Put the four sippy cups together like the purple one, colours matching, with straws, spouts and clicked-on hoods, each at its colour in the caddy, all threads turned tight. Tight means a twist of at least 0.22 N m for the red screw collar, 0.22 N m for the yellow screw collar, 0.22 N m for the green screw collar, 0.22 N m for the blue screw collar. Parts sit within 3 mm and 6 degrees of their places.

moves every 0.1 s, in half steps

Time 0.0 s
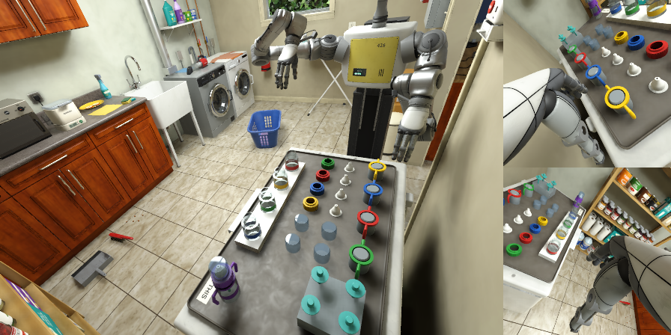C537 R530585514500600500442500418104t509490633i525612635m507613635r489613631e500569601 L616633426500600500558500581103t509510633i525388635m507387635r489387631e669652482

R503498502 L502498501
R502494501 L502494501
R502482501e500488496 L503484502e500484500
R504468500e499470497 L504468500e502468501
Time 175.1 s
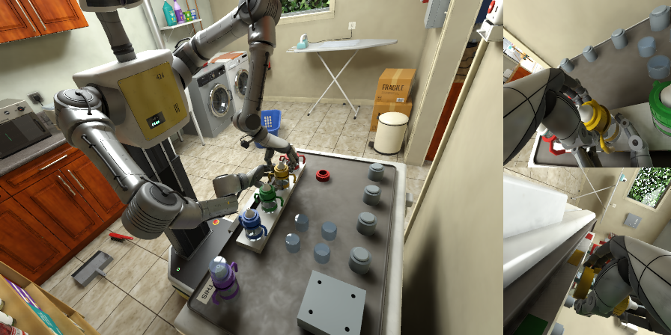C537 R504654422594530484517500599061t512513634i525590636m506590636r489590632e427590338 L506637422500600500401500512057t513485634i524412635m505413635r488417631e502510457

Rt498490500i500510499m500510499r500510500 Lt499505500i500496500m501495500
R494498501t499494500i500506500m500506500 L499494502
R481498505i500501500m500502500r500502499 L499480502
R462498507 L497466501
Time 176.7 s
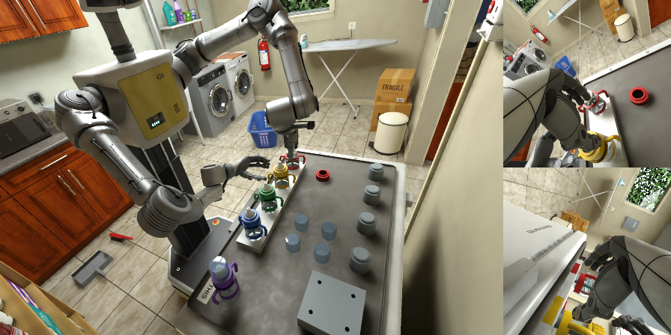C537 R490653443594529483517500598078t511504634i525598635m506598635r489598631e428601349 L520621425500600500488500401066t512490634i524408635m506408635r488407631e509517464

R529498570e531514559 L538508514500392500500
R519498549e521508541 L536510510500392500500
R509496524 L534514509500392500500
L533518511498392499500
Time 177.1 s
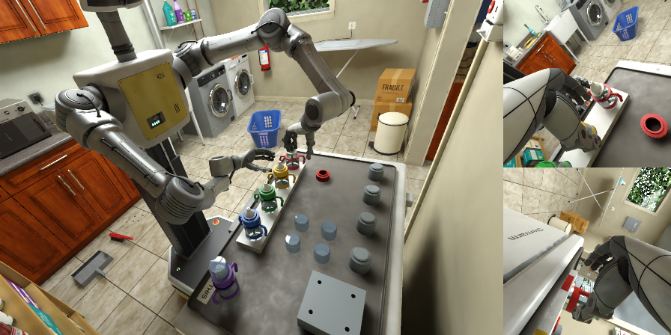C537 R496653454594529483517500598078t511504634i525598635m506598635r489598631e433603359 L528624427500600500563501422066t512490634i524408635m506408635r488407631e515529471

L533522511498394499500
L531522510498394499500
L529522511498392499500
L529524511498392499500e515528578
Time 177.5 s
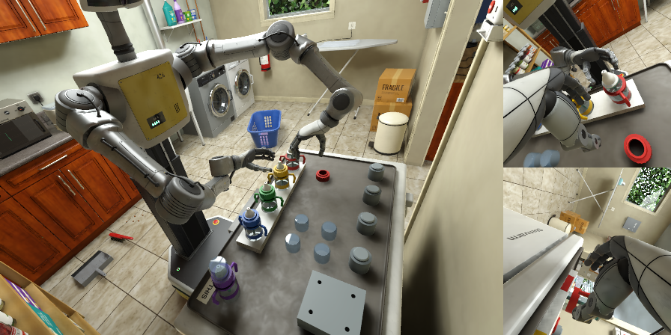C537 R496653454594530484517500599078t511504634i525598635m506598635r489598631e433603359 L535629429500600500599500489066t512490634i524408635m506408635r488407631e519539486

L527524510498392499500e510516586
L527524510498392499500e506508589
L525526509498392499500
L524528508498390499500
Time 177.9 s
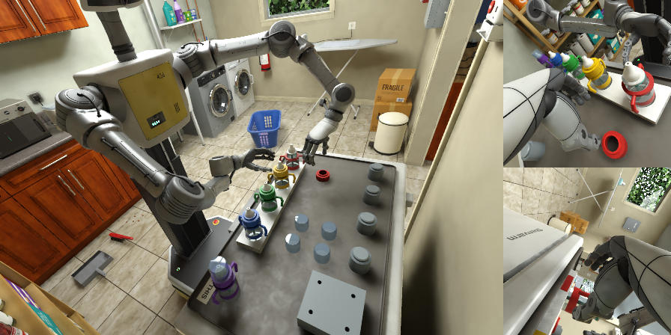C537 R496653454594530484517500599078t511504634i525598635m506598635r489598631e433603359 L542634431500600501577500564066t512490634i524408635m506408635r488407631e521540504

L517532506497392498500
L516532505497392498500
L511534505498392499500
L509534501499390497500
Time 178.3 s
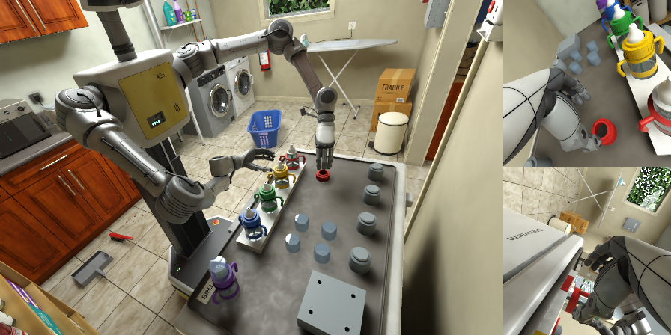C537 R496653454594530484517500599078t511504634i525598635m506598635r489598631e433603358 L546642433498600500509500600066t512490634i524408635m506408635r488407631e520539518

L507536500499392497500
L504536500499396497500e503506483
L503536502500412496500e505516477
L500532504502432497500e506522468
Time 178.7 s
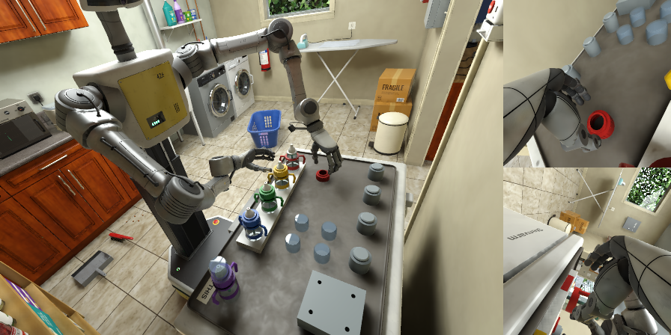C537 R496653454594530484517500599078t511504634i525598635m506598635r489598631e433603358 L549650433498600499439500579066t512490634i524408635m506408635r488407631e520539517

L497518501502464497500
L495502497
hold
hold
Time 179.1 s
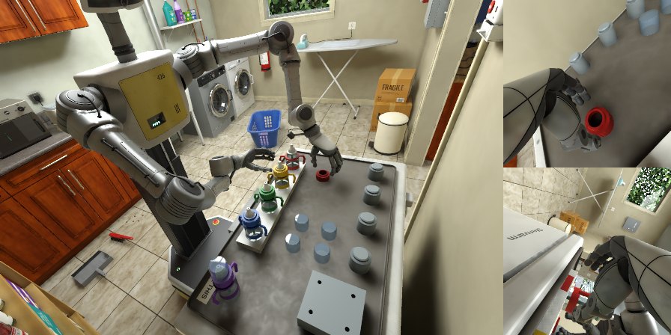C537 R496653454594530484517500599078t511504634i525598635m506598635r489598631e433603358 L549652434500600500427500568066t512490634i524408635m506408635r488407631e520541515

hold
L497498498500500500500
R497500498 L497498498
L496496495
R497498498
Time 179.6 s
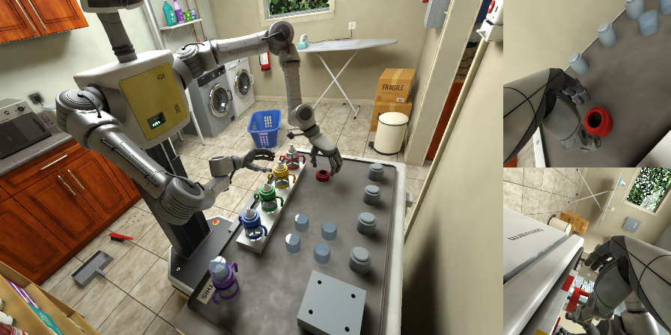C537 R496653454594530484517500599078t511504634i525598635m506598635r489598631e433603358 L549652433499600500427500568066t512490634i524408635m506408635r488407631e520541514

hold
hold
L497500501
L496512502
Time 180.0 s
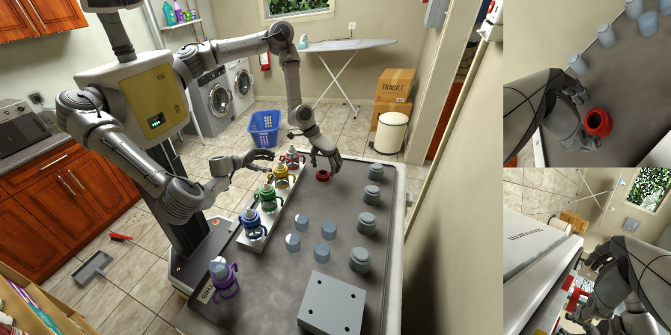C537 R495653454594530484517500599078t511504634i525598635m506598635r489598631e433603358 L549652433500600500427500568066t512490634i524408635m506408635r488407631e520541514

L498524503499500497500
L498530503
L497530501t501496500i500502500m500502500r500502500
L498520499t501493500i500505500m500505500r500505500
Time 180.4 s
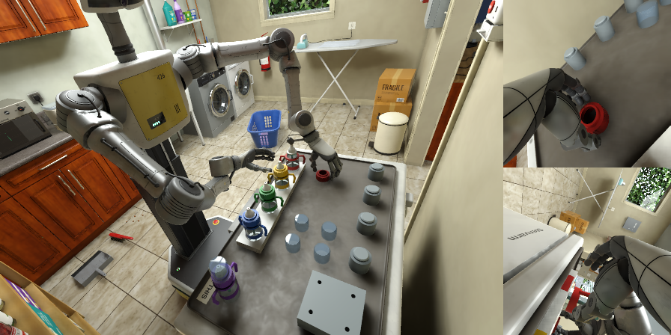C537 R496653454594530484517500599078t511504634i525598635m506598635r489598631e433603358 L549659434500600500427500568063t512488634i524409635m506409635r488408631e520547515

L497510498t502490500i500508500m500508500r500509500
L496502500t502489501i500510500m500510500r500510500
Lt501491501i500511500m500510500r500510500
Lt500496500i500502500m500500499r500503500
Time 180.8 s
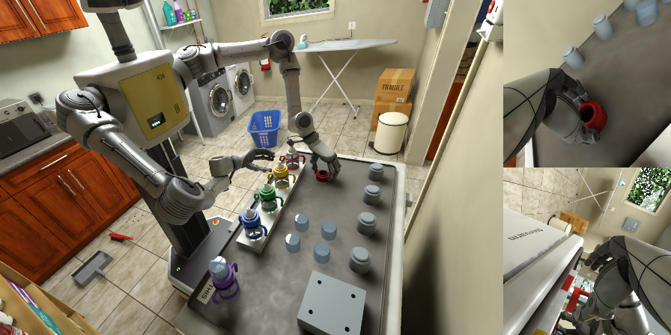C537 R495653454594530484517500599078t511504634i525598635m506598635r489598631e433603358 L549660434501600500427501568048t513482635i525417636m506418636r488421631e520548515

Lt501487497i500505499m500501499
Lt502477494i499510498m500503498
L498494499t501479495i499512498m500505499
L498470499t501479495i499516497m500509498r500502500
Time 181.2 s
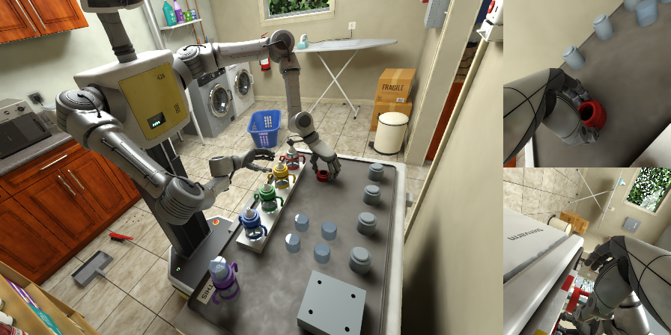C537 R496653454594530484517500599078t511504634i525598635m506598635r489598631e433603358 L549659434501600500427501568046t514478634i525415635m506416635r488419631e520548515

L497442501500498500500t501480495r500503500
L492412502500488500500t501480495
L485394505500478500500t501479496e492428516
L472388511500466500500t501478496i498515498m500508499e489434526
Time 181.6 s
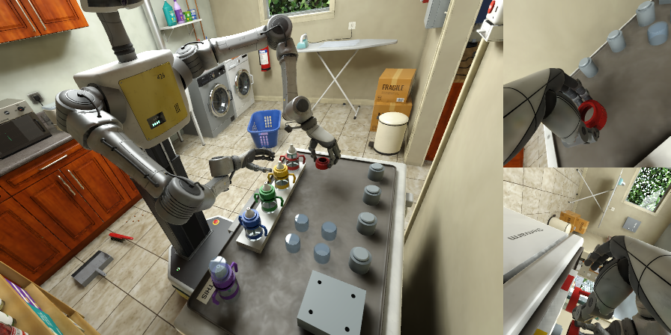C537 R495653454594530484517500599078t511504634i525598635m506598635r489598631e433603358 L548641435501600499420501560046t514479634i526417635m506417635r488422631e519536518

L457394520502458501500t501478496
L443406528502454501500t502478495
L431420532502454501500t502478495
L415448542502454501500t502478495e491466504
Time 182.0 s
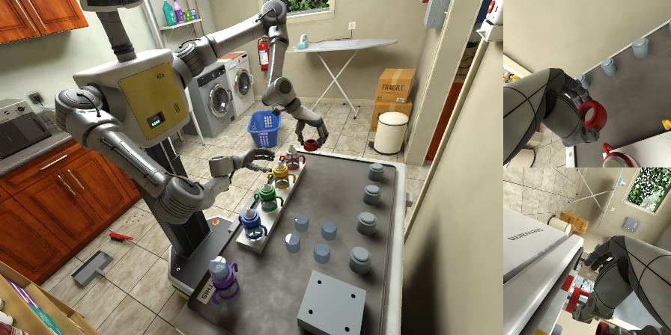C537 R495653454594530484517500599078t511504634i525598635m506598635r489598631e433603358 L535622441501600499405501531046t514479634i525417636m506417636r488422631e516524524

L407476548502456501500t502478495e497484493
L416492544502462501500t502478495e501498487
L435496533502470501500t502478495
L463500517503482502500t502478495
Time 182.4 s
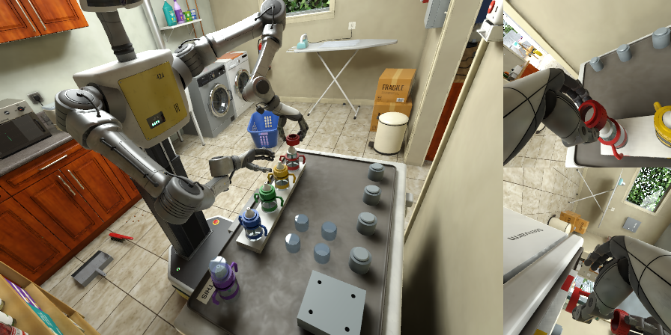C537 R495653454594530484517500599078t511504634i525598635m506598635r489598631e433603358 L520621449501600499400501506046t514479634i525417636m506417636r488422631e516522523

L485500505t502478495
Lt502478495
Lt502478495
Lt502478495
Lt502478495
Lt502478495
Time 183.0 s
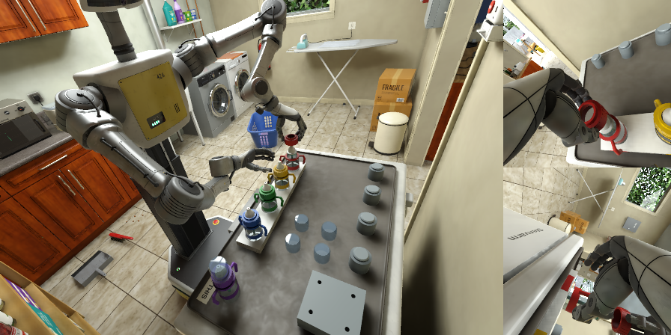C537 R495653454594530484517500599078t511504634i525598635m506598635r489598631e433603358 L520621450500600500400500505046t514479634i525417636m506417636r488422631e516522522

L497500501t502478495
Lt502478495
Lt502478495
Lt502478495
Lt502478495
R507498497 L496500500t503467490i498521495m500511497
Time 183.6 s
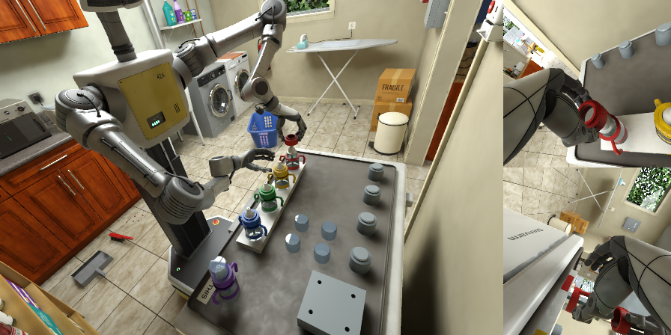C537 R495653454594530484517500599078t511504634i525598635m506598635r489598631e433603358 L520621450500600500400500505046t514479634i525417636m506417636r488422631e516522522

R522498495 L494506499t504462487i497524494m500512496
R543498491 L496514500t504461487i497526494m500514497r500501500
R558498489e520480505 L498522499t504461487r500502500
R569498487t501505500i500495500m500496500r500496500e522476509 L498526499t504461487
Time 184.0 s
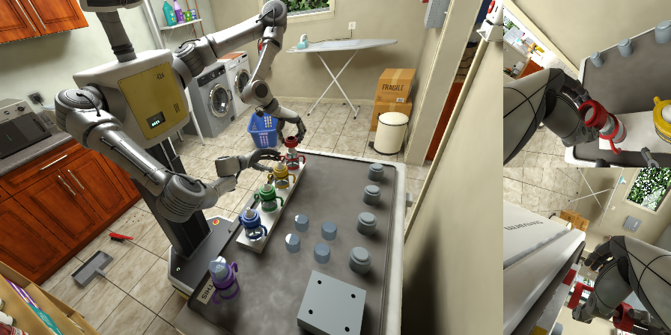C537 R504653452594529484517500599078t511504634i525598635m506598635r489598631e435601359 L520624450500600500400500505045t514478634i525416636m507417636r488423631e517525521

R571496488t501508500i500492500m500493500r500492500e521478511 L497526498t504461487m500514496e509530494
R561496489t502511500i500489500m500490500r500490500e517484511 L496522500t504461487e507534500
R546496491t502511500i500489500m500490500r500489500 L496516500t504461487e504530505
R528498494t502510500i500495500m500490500r500490500 L497510498t504461486e502524504
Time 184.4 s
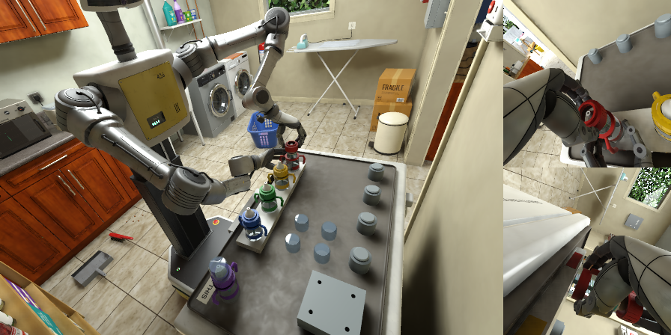C537 R517653450594530484517500599056t513515634i525586635m506587635r489587631e439597361 L520629450500600500400500505045t514478634i525417636m507417636r488424631e518530521

Rt500503500i500501500m500495500r500495500 L497506501t504461486
R501498498t500505500i500497500m500499500r500500501 Lt504461486
Rt501521497i499488499m500496499r500498500 Lt504461487
Rt503535492i499480497m500491498r500495499 Lt504462487
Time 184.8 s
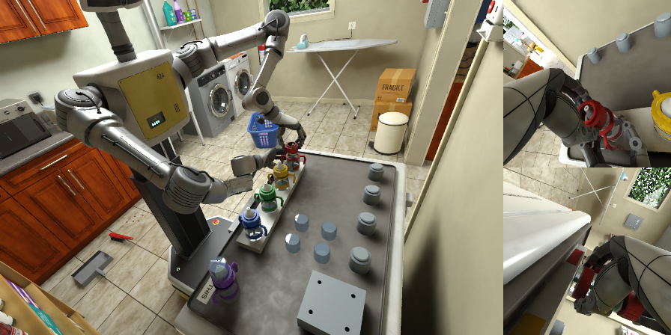C537 R519653450594530484517500599052t513517634i525585635m506585636r489585632e439597361 L520630450500600500400500505045t514478634i525416636m507417636r488424631e518532522

Rt503539489i499478496m500489497r500494499 Lt504461487
Rt504540488i498477495m500487497r500494499 Lt504461486
Rt504540488i498477495m500487497 Lt504461486
Rt504540488 Lt504461486
Rt504540488 L499498497t504461487
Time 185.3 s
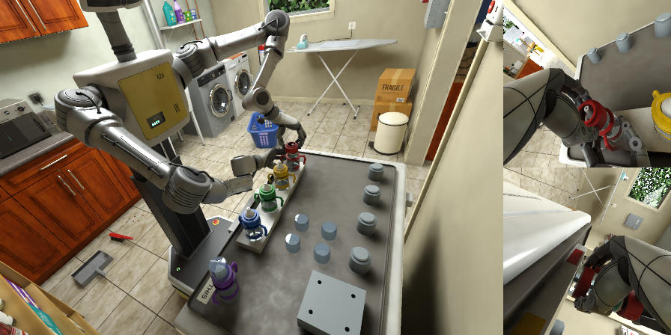C537 R519653450594530484517500599050t513518634i525584635m507584635r489584631e439597361 L520630450500600500400500505045t514478634i525416636m507417636r488424631e518532522

Rt504540488 L503498495t504461487
Rt504540488 L503500495t504461487
Rt503539488 L502502497t504461487
Rt503538488i499478495 L498506499t504462487
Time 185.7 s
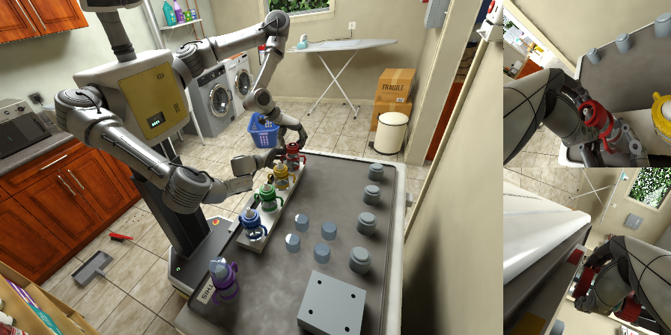C537 R519653450594530484517500599050t513518634i525584635m507584635r489584631e439597361 L521631449500600500400500505045t514478634i525416636m507417636r488424631e518532521

Rt503538489 L498510499t504462487
Rt503538489m499488497 L498514499t504462487
Rt503538489 L498514499t504461487
Rt503537490i498479496 L496512500t504461487
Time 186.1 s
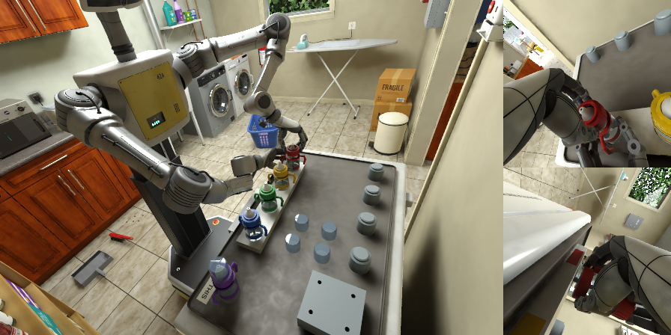C537 R519653450594530484517500599050t513518634i525584635m506584635r489584631e439597361 L521633449500600500400500505045t514478634i525417636m507417635r488424631e519535521

Rt503536490 L497512501t504461486
Rt503536490 L499512502t504461486
Rt503535490i498480496 Lt503461486
Rt503535490 L498498499499500497500t504461486
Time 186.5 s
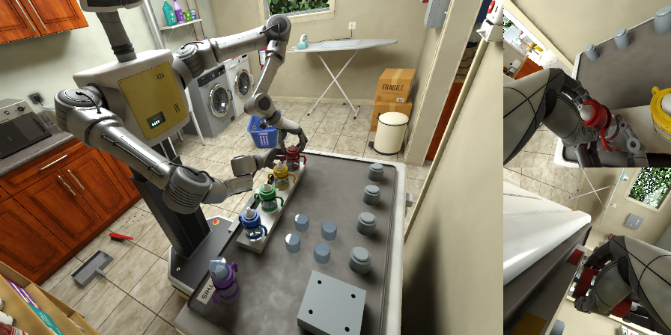C537 R519653450594530484517500599050t513518634i525584635m506584635r488584631e439597361 L520635449499600500400499505045t514478634i525417636m507417635r488424631e519536521

Rt503536490m500489498 Lt503461486
Rt503537490i499479496 Lt503461486
Rt503537490 L499500497501518498500t503461486e499492506
Rt503536490 L500502500501548498500t503461487
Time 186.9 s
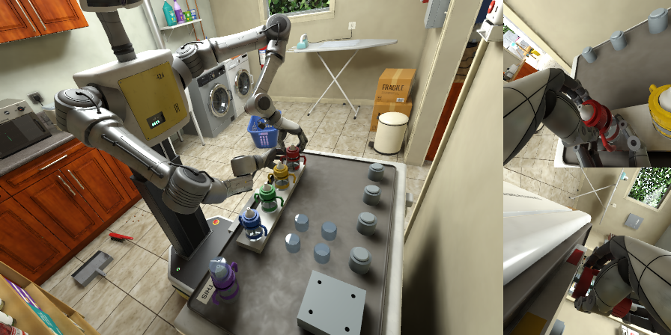C537 R519653450594530484517500599050t513518634i525584635m506584635r488584631e439597361 L520635449500600501401500514045t514478634i525417636m506417635r488424631e519536521

Rt503536490 L500502500498578499500t503461487
Rt502535490 L501502503498602499500t503461487e469498599
Rt502535491i499480496 L502502501498614499500t503461487
Rt502534491 L502502501498616499500t503461487
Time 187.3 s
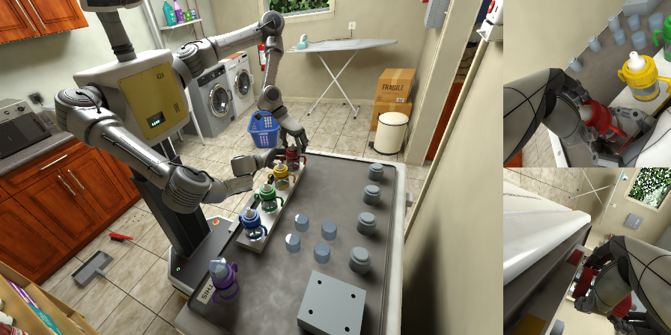C537 R519653450594529484517500598050t513517634i525584635m506584635r488584631e439597361 L521635449500600501436500576045t514478634i525417636m506418635r488424631e514533537

Rt502534491 L503502499498618499500t503461487
Rt502534492i498481497m500490498 L501502498498618499500t503461487
Rt502533492r500495499 L501502498500616500500t503461487
Rt502533492 L501502498500616500500t503461487e522490438
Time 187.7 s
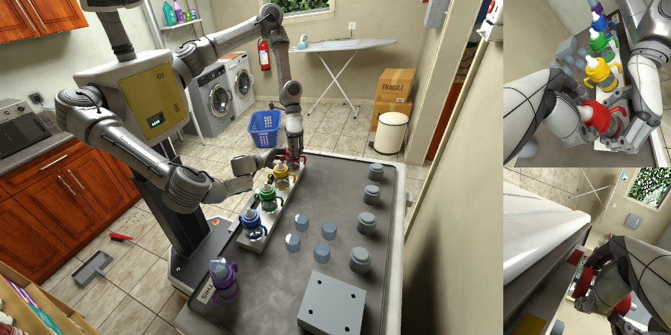C537 R519653450594529484517500599050t513517634i524584636m506584636r488583631e439597361 L521635449501600500514500599045t514478634i525417636m507418635r488424631e513526537

Rt502533492i499482496 L502500497500618500500t503461487e526526439
Rt502532492m500491498r501496500 L500502500502616501500t503461487e527546441
Rt502532492 L502502501504616500500t503461487
R498498499t502534491 L500502500504616500500t503461487
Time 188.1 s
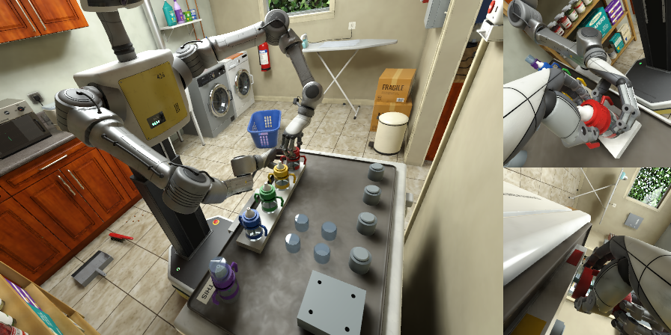C537 R519653450594530484517500598050t513517634i525584635m507584636r489584631e439597361 L522636449501600499584500555045t514478634i525416636m507417635r488424631e518532524

Rt503537489i499479495m500489497r500495499 L500502496503616499500t503461487
Rt503538489r500494499 L500502496504616498500t503461487
Rt503539489i498478495m500488497 L499502497502618497500t503462487
Rt503539489 L498502496502618497500t503462487
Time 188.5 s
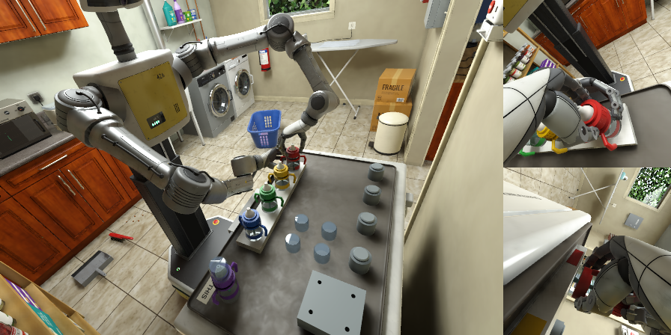C537 R519653450594529484517500599050t513518634i525584635m507584636r489584631e439597361 L521636449499600499599500485045t514478634i525416636m507417635r488424631e520534503

Rt503538489m499488497 L498502496503616495500t503462487e498506409
Rt502536490i498479496m499489497 L498502496503616495500t503462487
Rt502535490i498480496r500495499 L498502496502616497500t503462487
Rt502535491 L498502496500618496500t503462487e485466434
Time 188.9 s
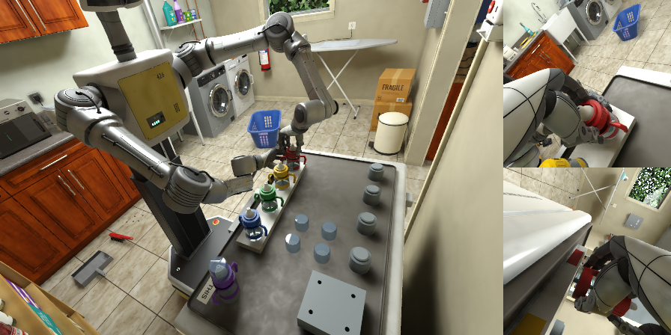C537 R519653450594529484517500599050t513517634i525584635m506584635r489584631e439597362 L521636448499600500546500411045t514478634i525416636m506417635r488424631e519532488

Rt502534491i499481496 L497502498500610496500t501480496i499514498m500507499
Rt502535491m500490498 L497502498501596498500t500501500i500501500m500501500
Rt502535491 L498502499501568498500i500499500m500499500r500499500
Rt502535491 L498502499498534499500
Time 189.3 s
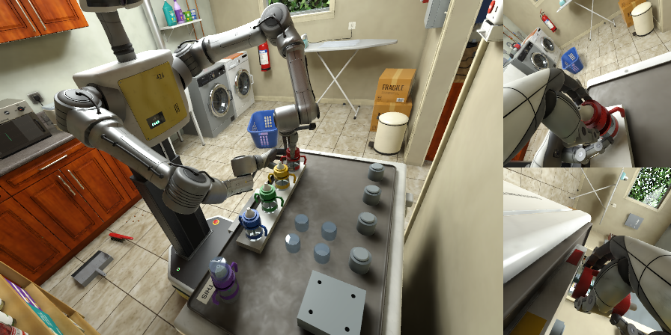C537 R519653450594529484517500599050t513517634i525584635m507584636r489584631e439597361 L521636448501600500488500401049t513480634i525415636m506416635r488424631e516525480

Rt502534491 Lt500499500i500499500m500499500r500498500
Rt502534491 Lt500501500m500499500r500498500
Rt502534491 L497498498501500498500t499504500i500496500m500496500r500495500
Rt502534491 Lt498510500i500492500m501492500r500488500
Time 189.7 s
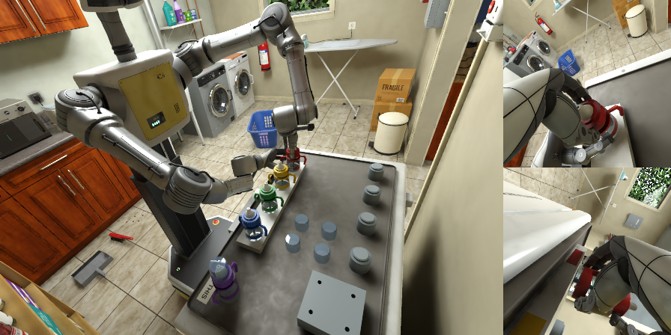C537 R519653450594530484517500599050t513517634i525584635m507584636r489584631e439597361 L521636448501600500487500401055t513483634i525412636m506412635r488419631e516525480

Rt502534491 Lt498510500i500490500m500490500r500486500
Rt502534491 Lt499506500i500495500m500494500
Rt502534491 L497498501500490500500i500500499m500499500
Rt502534491 L500498500500462500500i500503500m500502500
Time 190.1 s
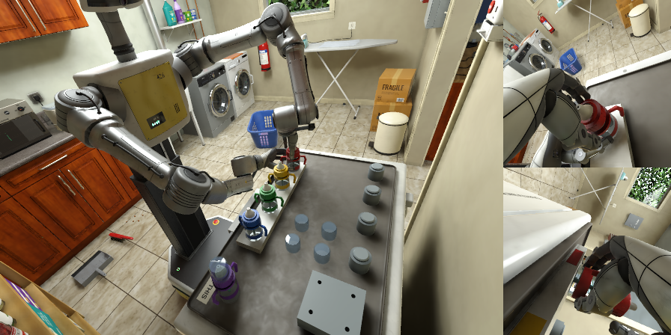C537 R519653450594530484517500599050t513517634i525584635m507584636r489584631e439597361 L521636448501600500492500400069t512491634i525406635m506405635r488407631e516525480

Rt502534491 L500498500500430500500m500503500
Rt502534491 L500498500500404500500t500499500i500502500e513538529
Rt502534491 L502500501497390501500
Rt502534491 L502500501497386501500
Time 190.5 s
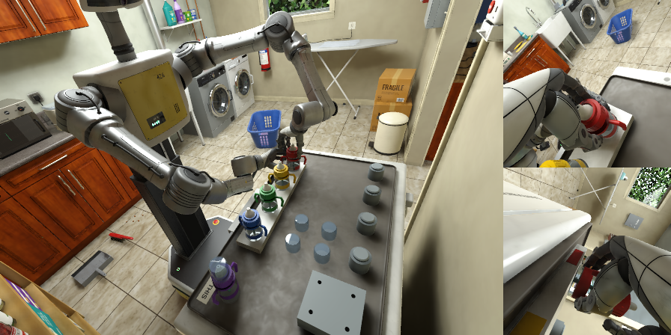C537 R519653450594530484517500599050t513517634i525584635m507584636r489584631e439597361 L522636448501600500559500419066t512490634i525408635m506408635r488407631e519532486

Rt502534491 L501498503497386501500e512532568
Rt502534491 L501498503498384499500
Rt502534491 L498498503498384499500
Rt502534491 L498498503497384501500e499512596
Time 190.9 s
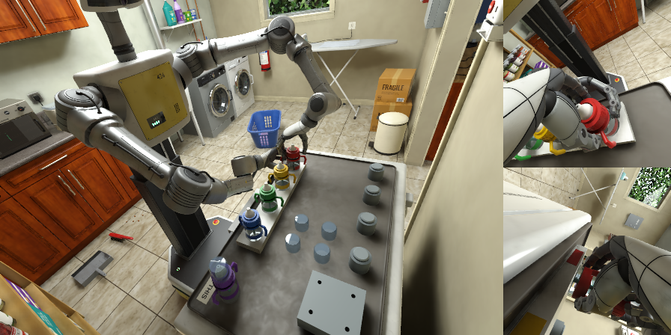C537 R519653450594530484517500599050t513517634i525584635m507584636r489584631e439597361 L522636448501600501600499490066t512490634i525408635m506408635r488407631e521536502

Rt502534491 L498498503497384501500
Rt502534491 L498498503497384501500
Rt502534491 L496496502496384500500
Rt502534491 L496498502497384498500e475484593
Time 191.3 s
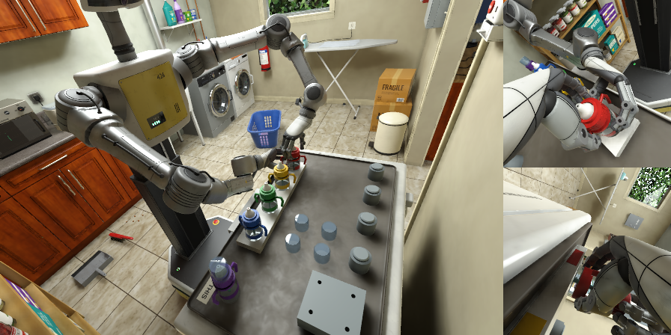C537 R519653450594530484517500599050t513517634i525584635m507584636r489584631e439597361 L522636449501600501574499568066t512490634i525408635m506408635r488407631e518536524

Rt502534491 L496498502498384499500
Rt502534491 L494496501497384501500
Rt503534491 L493496500497386498500
Rt503534491 L493496500497386498500
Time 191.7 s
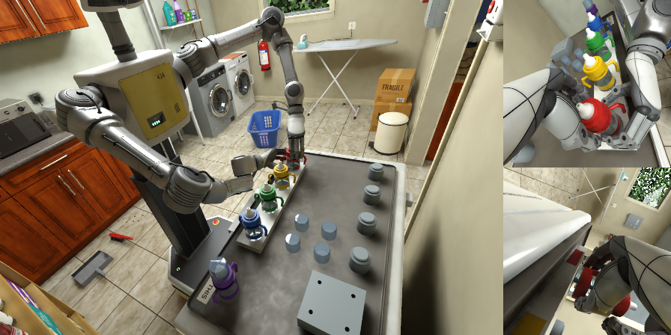C537 R519653450594529484517500599050t513517634i525584635m507584636r489584631e439597361 L522637449500600501499499600066t512490634i525408635m506408635r488407631e513529537

Rt503534491 L493496496497384498500e500470488
Rt503534491 L493496496497384498500e506510490
Rt503534491 L493498500499384497500e511556497
Rt503534491 L492500505503384499500
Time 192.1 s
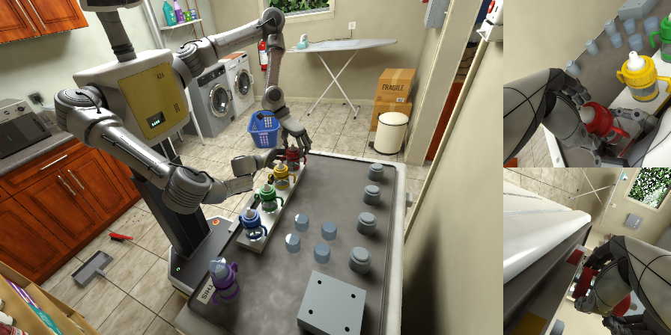C537 R519653450594530484517500599050t513517634i525584635m507584636r489584631e439597361 L522636449499600499424500565066t512490634i525408635m506408635r488407631e514530536

Rt503534491 L491500504503390499500t500498500i500503500m500503500r500503500
Rt503534491 L492498497502402497500t501495500i500506500m500506500r500506500
Rt503534491 L493498496502424497500t501492500i500509500m500509500r500509500
Rt503534491 L494498499502458497500t502490500i500510500m500510500r500510500
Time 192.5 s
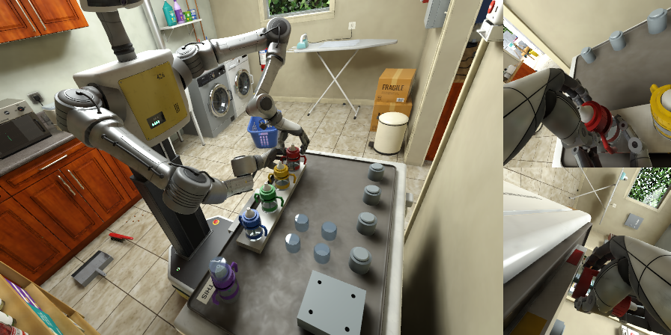C537 R519653450594530484517500599050t513517634i525584635m507584636r489584631e439597361 L522636449500600499400500507052t513485634i525416635m506416636r488415631e518538524

Rt503534491 Lt502490500i500505500m500505500r500506500
Rt503534491 Lt500503500i500501500m500505500r500505500
Rt503534491 Lt500495499i499504499m500502499r500505500
Rt503534491 Lt501484497i499510498m500504498
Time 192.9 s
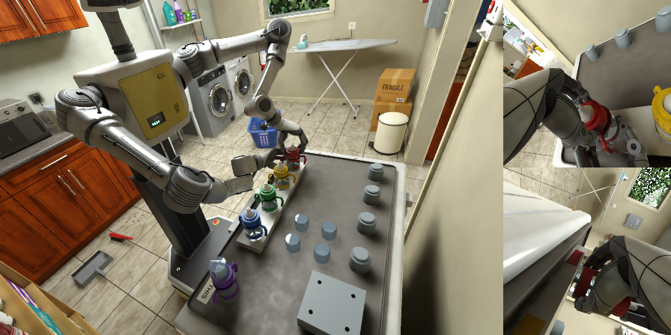C537 R519653450594530484517500599050t513517634i525584635m507584636r489584631e439597361 L521637449501600500400501505047t513483634i525419635m506420635r488422631e519539522

Rt503534491 Lt502473495i499514498m500506498
Rt503534491 L497496498500500500500t502474494
Rt503534491 L497496498500510500500t502474494i499516497m500509498r500502500e499490502
Rt503534491 L497498498500538500500t502475495e493484526
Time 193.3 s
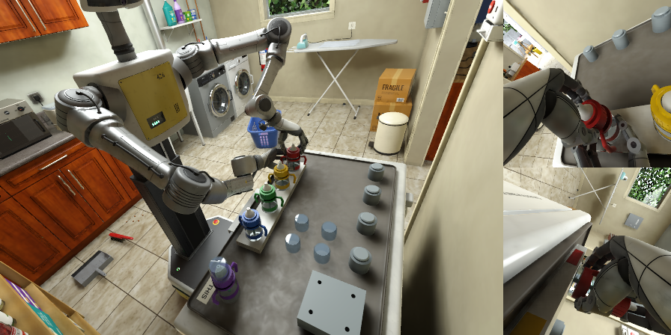C537 R519653450594530484517500599050t513517634i525584635m507584636r489584631e439597361 L521637449501600500400501507045t514480634i525418636m506419635r488424631e519539522

Rt503534491 L498498499500570500500t501476495i498518497
Rt503534491 L498498499500596500500t502475495
Rt503534491 L497498501500610500500t502475494i498516496
Rt503534491 L497498501500616500500t502474494i499516496
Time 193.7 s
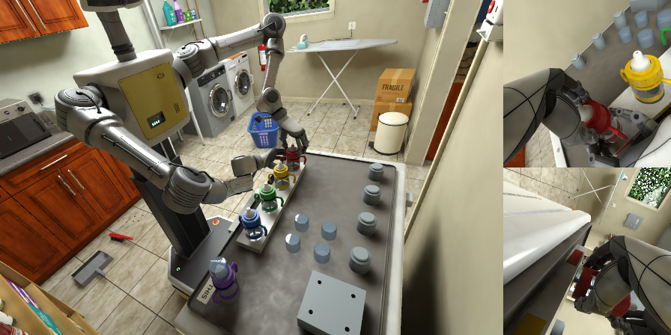C537 R519653450594530484517500599050t513517634i525584635m507584636r489584631e439597361 L521637449501600501431500572045t513481634i525420635m506420635r488425631e514535536

Rt503534491 L498498499500616500500t502474494
Rt503534491 L499498497499618502500t502474494
Rt503534491 L499496497499616502500t502474494
Rt503534491 L498496499502616501500t502474494e519476439
